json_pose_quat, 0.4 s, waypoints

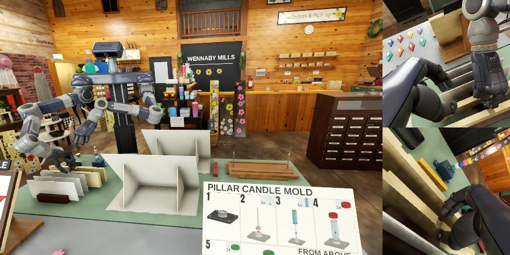R 443 -270 958, 14 31 -94, -91 41 0, 25, tips 15 27 124, 23 67 125, 6 67 125, -10 40 66, -21 39 60. L 461 -183 1098, -14 -31 -94, -91 41 0, 25, tips 15 -27 124, 23 -67 125, 6 -67 125, -10 -40 67, -21 -39 60. Base. Camera 1462 135 1446, -91 27 -30, 29 96 -3
{"right": {"position": [0.443, -0.270, 0.958], "rotation": [0.147, -0.533, 0.828, 0.095], "gripper": 0.025, "thumb": [0.015, 0.027, 0.124], "index": [0.023, 0.067, 0.125], "middle": [0.006, 0.067, 0.125], "ring": [-0.010, 0.040, 0.066], "little": [-0.021, 0.039, 0.060]}, "left": {"position": [0.461, -0.183, 1.098], "rotation": [0.147, 0.533, -0.828, 0.094], "gripper": 0.025, "thumb": [0.015, -0.027, 0.124], "index": [0.023, -0.067, 0.125], "middle": [0.006, -0.067, 0.125], "ring": [-0.010, -0.040, 0.067], "little": [-0.021, -0.039, 0.060]}, "base": [0.000, 0.000, 0.000]}

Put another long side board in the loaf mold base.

{"right": {"position": [0.443, -0.270, 0.936], "rotation": [0.147, -0.533, 0.828, 0.094], "thumb": [0.015, 0.026, 0.124], "index": [0.023, 0.067, 0.126], "middle": [0.006, 0.066, 0.125], "ring": [-0.010, 0.041, 0.066]}, "left": {"rotation": [0.148, 0.533, -0.828, 0.094], "ring": [-0.010, -0.041, 0.066]}}
